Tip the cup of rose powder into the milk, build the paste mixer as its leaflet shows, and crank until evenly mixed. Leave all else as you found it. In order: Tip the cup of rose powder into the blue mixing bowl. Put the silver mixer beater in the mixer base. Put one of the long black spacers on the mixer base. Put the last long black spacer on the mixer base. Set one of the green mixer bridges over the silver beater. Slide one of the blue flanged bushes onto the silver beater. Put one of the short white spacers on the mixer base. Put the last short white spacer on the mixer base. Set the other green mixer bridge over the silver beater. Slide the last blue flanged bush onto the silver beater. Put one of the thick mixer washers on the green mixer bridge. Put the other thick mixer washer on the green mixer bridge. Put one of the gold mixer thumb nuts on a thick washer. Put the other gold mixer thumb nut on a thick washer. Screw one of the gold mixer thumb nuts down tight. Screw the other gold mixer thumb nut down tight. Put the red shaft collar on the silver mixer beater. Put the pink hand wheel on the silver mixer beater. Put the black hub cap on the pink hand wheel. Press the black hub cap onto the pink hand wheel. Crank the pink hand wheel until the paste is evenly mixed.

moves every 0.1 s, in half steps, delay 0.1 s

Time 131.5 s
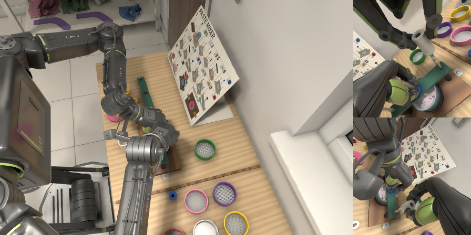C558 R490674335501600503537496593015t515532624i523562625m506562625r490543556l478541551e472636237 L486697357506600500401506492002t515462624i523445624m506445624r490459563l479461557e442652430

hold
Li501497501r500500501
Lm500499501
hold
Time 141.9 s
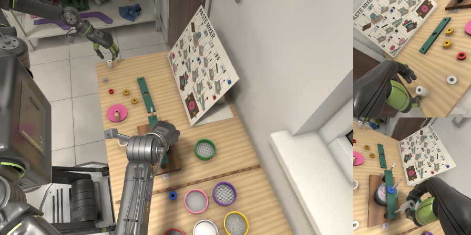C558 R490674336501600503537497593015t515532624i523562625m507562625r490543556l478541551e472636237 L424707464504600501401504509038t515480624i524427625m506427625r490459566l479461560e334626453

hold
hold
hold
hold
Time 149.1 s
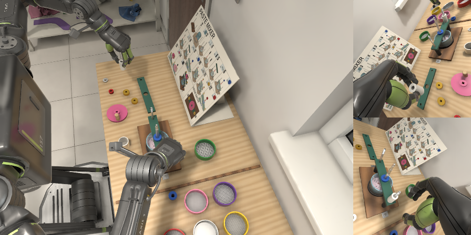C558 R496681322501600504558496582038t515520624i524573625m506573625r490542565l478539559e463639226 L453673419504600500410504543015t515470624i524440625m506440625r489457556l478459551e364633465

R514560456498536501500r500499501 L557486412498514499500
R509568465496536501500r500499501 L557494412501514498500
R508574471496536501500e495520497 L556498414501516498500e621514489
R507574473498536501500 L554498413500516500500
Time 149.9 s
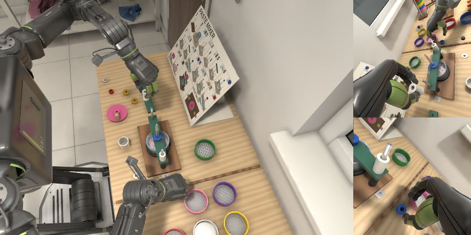C558 R500709309499600500589500545038t515520624i524573625m506573625r490540566l479539559e459648224 L477671383503600499421504561015t515470624i524440625m506440625r489457556l478459551e410640460

R499510498498506499500 L516508471501506498500
R498502499 L505506491
L498502499
L498500501498500499500
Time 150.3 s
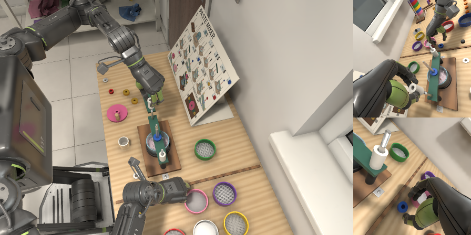C558 R500712308500600499591501541038t515520624i524573625m506573625r490540566l479539559e459650225 L481673378504600499423504563015t515470624i524440625m506440625r489457556l478459551e418642456

hold
hold
hold
hold
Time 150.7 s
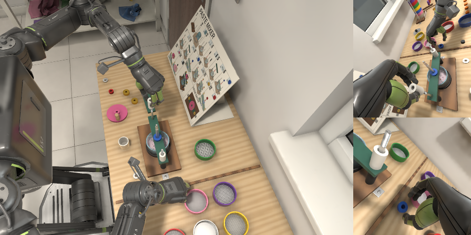C558 R500712308500600499591501541038t515520624i524573625m506573625r490540566l479539559e459650225 L481673378504600498423505563015t515470624i524440625m506440625r489457556l478459551e418642456

R498496501 L496498501
R497496503
L496498501
hold
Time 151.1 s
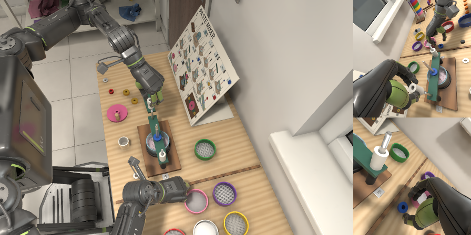C558 R500711309500600499591501541038t515520624i524573625m506573625r490540566l479539559e460650225 L480673378504600498423505563015t515470624i524440625m506440625r489457556l478459551e417642456

hold
hold
hold
hold
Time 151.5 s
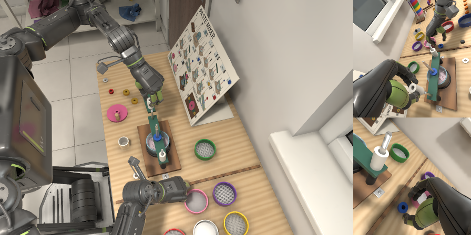C558 R500711309500600499591501541038t515520624i524573625m506573625r490540566l479539559e460650225 L480673378504600498423505563015t515470624i524440625m506440625r489457556l478459551e417642456

hold
hold
L500500500502500501500
L501504498
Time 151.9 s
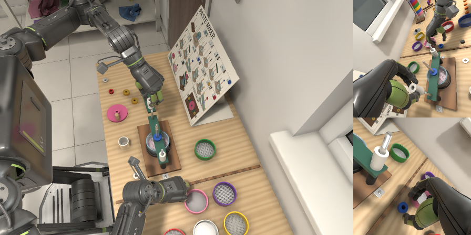C558 R500711309500600499591501541038t515520624i524573625m506573625r490540566l479539559e460650225 L480673378504600498423505563015t515470624i524440625m506440625r489457556l478459551e417642456

L501506498
L498508499
L498516501501500498500
L498524501
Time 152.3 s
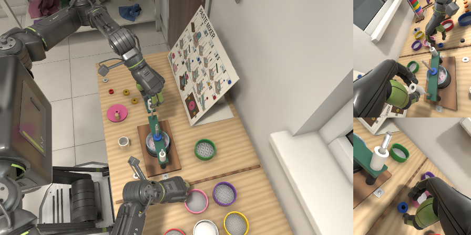C558 R500711309500600499591501541038t515520624i524573625m506573625r490540566l479539559e460650225 L481675378504600499423504563015t515470624i524440625m506440625r489457556l478459551e418643456

L498534499
L498544499
L498550501
L498548501e494518498
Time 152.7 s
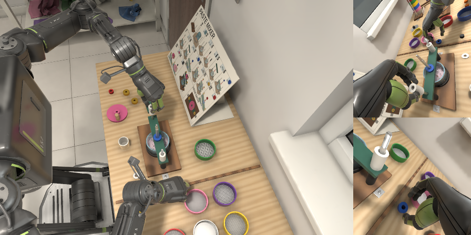C558 R500711309500600499591501541038t515520624i524573625m506573625r490540566l479539559e460650225 L481686378504600499423504563015t515470624i524440625m506440625r489457556l478459551e416648456

L498538499e496512499
L498528499
L498518499
L498510499
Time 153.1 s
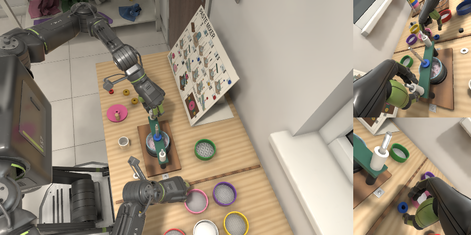C558 R500711309500600499591501541038t515520624i524573625m506573625r490540566l479539559e460650225 L481693378504600499423504563015t515470624i524440625m506440625r489457556l478459551e415650456

hold
hold
hold
hold
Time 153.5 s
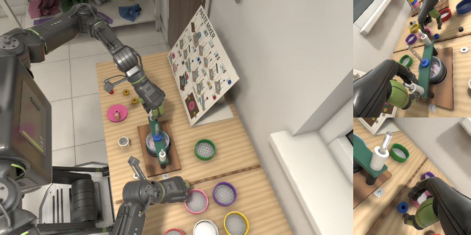C558 R500711309500600499591501541038t515520624i524573625m506573625r490540566l479539559e460650225 L481693378505600499423504563015t515470624i524440625m506440625r489457556l478459551e415651456

hold
hold
hold
hold
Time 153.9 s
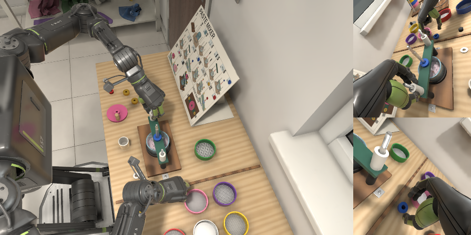C558 R500711309500600499591501541038t515520624i524573625m506573625r490540566l479539559e460650225 L481693378505600499423504563015t515470624i524440625m506440625r489457556l478459551e415651456

hold
hold
hold
hold
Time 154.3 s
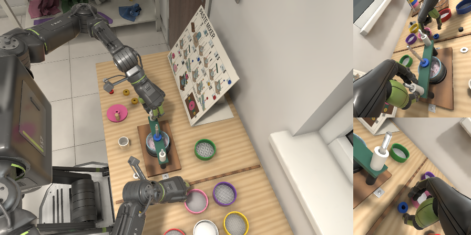C558 R500711309500600499591501541038t515520624i524573625m506573625r490540566l479539559e460650225 L481693378505600499423504563015t515470624i524440625m506440625r489457556l478459551e415651456

hold
hold
Lt500495499i500502500m500503499
Lt500499500i500501500m500501500
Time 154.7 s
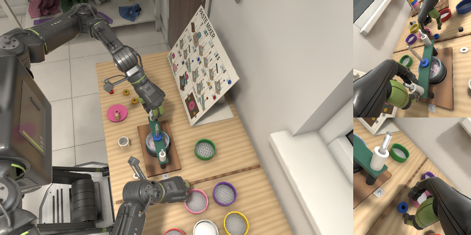C558 R500711309500600499591501541038t515520624i524573625m506573625r490540566l479539559e460650225 L481693378505600499423504563015t515470624i524440625m506440625r489457556l478459551e415651456

Lt500502500i500498500m500498500
Lt500504500i500496500m500496500
Lt500507500i500490500m500491500r500501501l500501501
Lm500492500r500500503
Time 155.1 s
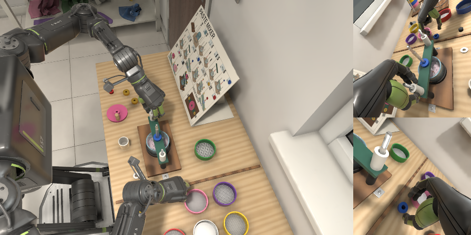C558 R500711309500600499591501541038t515520624i524573625m506573625r490540566l479539559e460650225 L481693378505600499423504563025t515475624i524435625m506435625r489457556l477459551e415651456

Lt500503500r500501504l501500504
Li500498500l501501503
L498494501m501499500r501503504l501501506
L498484501r501502504l500500503
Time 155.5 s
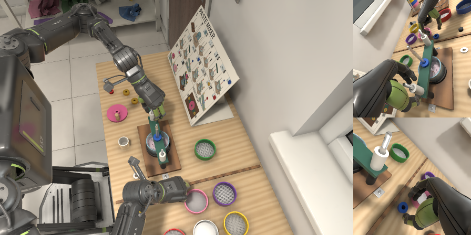C558 R500711309500600499591501541038t515520624i524573625m506573625r490540566l479539559e460650225 L481693378505600499423504563033t515478624i524430625m506429625r490459561l478460555e415651456

L498468499l500500503
L498448501r500500502
L496438507500496500500t500508500i500492500m500492500r500500503l501501502
L493440519500490500500
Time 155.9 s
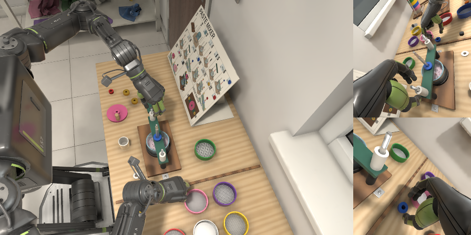C558 R500711309500600499591501541038t515520624i524573625m506573625r490540566l479539559e460650225 L481683379505600499422504562037t515479624i524428626m507427625r490460565l478461559e416646456

L489454534500484500500
L484474554499476502500
L482490568499470502500
L480500573500466500500
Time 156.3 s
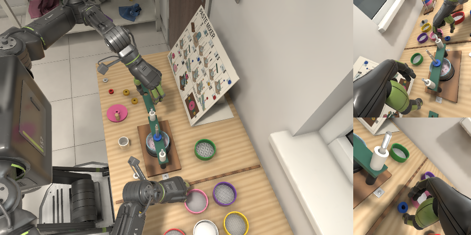C558 R500711309500600499591501541038t515520624i524573625m506573625r490540566l479539559e460650225 L478677389504600499412504548049t515485624i524422625m507421625r491460566l479461559e407643461

L480510573500466500500
L480522567500466500500
L482536561500466500500
L486548554500464500500e456502509
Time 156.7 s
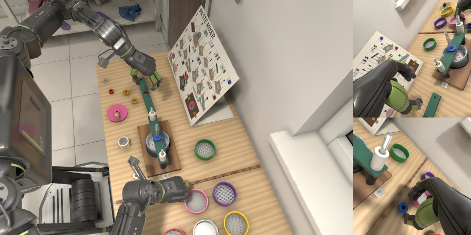C558 R500711309500600499591501541038t515520624i524573625m506573625r490540566l479539559e460650225 L474682405505600500403504523049t515485624i524422625m507421625r491460566l479461559e394643465

L487558548500464500500
L489562543500466500500
L490566537500466500500
L488568536500464500500
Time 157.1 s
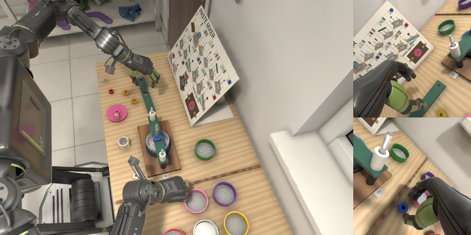C558 R500711309500600499591501541038t515520624i524573625m506573625r490540566l479539559e460650225 L472694414505600500400505500049t515485624i524422625m507421625r491460566l479461559e388644465

L489566534500466500500
L490560530500468500500
L491552525501474502500
L495534517502482501500
